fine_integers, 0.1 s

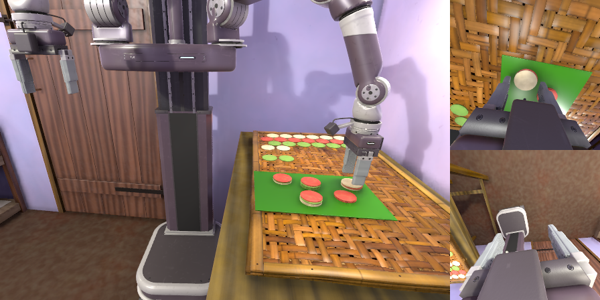R 348 -223 302, 0 0 -100, 0 -100 0, 94. L 329 541 77, -1 -1 -100, 100 -7 -1, 60. Base. Camera 924 198 377, -93 -1 -37, -2 100 1
34770,-22315,30175,31408,2,-32,9400,32864,54077,7688,22993,21381,-173,5978,0,0,0

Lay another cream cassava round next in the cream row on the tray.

34758,-22352,30168,31418,0,-18,9400,32935,54154,7264,22996,21371,-75,5978,-8,14,-3
